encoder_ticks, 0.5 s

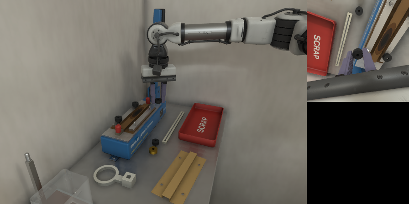R joints 52 96 -93 90 -84 87 -107, 796 -71 127, 0 0 -100, 58 81 0, 24. Torso joints 688. Base. Camera 345 405 428, 64 -64 -43, -71 -71 0
2640,3143,989,3068,1092,3038,830,24,688,0,0,2048

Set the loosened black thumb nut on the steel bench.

2668,3128,933,3110,1075,2980,1589,14,688,0,0,2048
